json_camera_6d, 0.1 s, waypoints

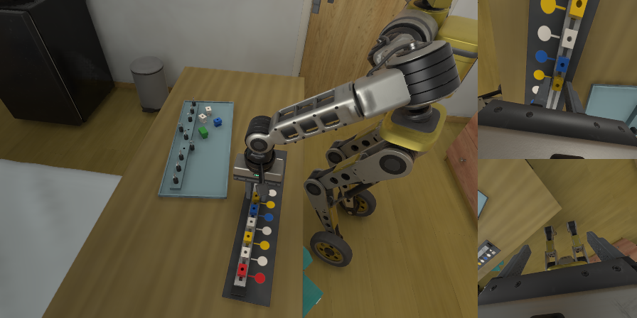R 283 -517 952, -1 68 73, 59 -59 56, 110. L 45 92 738, -1 68 73, -98 -15 14, 28. Base. Camera 641, 1 -68 -73
{"right": {"position": [0.283, -0.517, 0.952], "rotation": [-0.809, -0.436, 0.395, 0.588, -0.588, 0.556], "gripper": 0.110}, "left": {"position": [0.045, 0.092, 0.738], "rotation": [-0.205, 0.714, -0.669, -0.979, -0.154, 0.135], "gripper": 0.028}, "base": [0.000, 0.000, 0.000]}

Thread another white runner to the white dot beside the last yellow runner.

{"right": {"position": [0.283, -0.517, 0.952], "rotation": [-0.809, -0.436, 0.395, 0.588, -0.587, 0.556], "gripper": 0.110}, "left": {"position": [0.045, 0.085, 0.733], "rotation": [-0.219, 0.712, -0.668, -0.976, -0.167, 0.141], "gripper": 0.028}, "base": [0.000, 0.000, 0.000]}
